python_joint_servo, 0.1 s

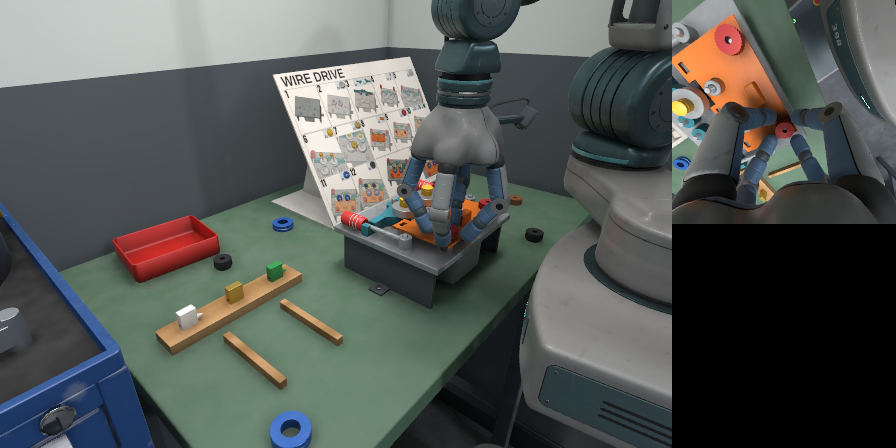R joints 62 -110 -8 138 0 50 -50, 298 37 109, -1 0 -100, -15 99 0, 34, tips 0 -27 158, 26 0 157, 0 26 157, -27 0 157. Torso joints 572. Base. Camera 133 524 364, 52 -72 -45, -82 -58 -1
arm.servo_j([1.079, -1.928, -0.131, 2.406, -0.007, 0.868, -0.871])
arm.gripper.move(0.034)
arm.move_thumb(0.000, -0.027, 0.158)
arm.move_index(0.026, 0.000, 0.157)
arm.move_middle(0.000, 0.026, 0.157)
arm.move_ring(-0.027, 0.000, 0.157)
torso.move(0.572)
base.move(0.000, 0.000, 0.000)

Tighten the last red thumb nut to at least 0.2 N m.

arm.servo_j([1.040, -1.907, -0.160, 2.432, 0.003, 0.866, -1.384])
arm.gripper.move(0.035)
arm.move_thumb(0.000, -0.027, 0.157)
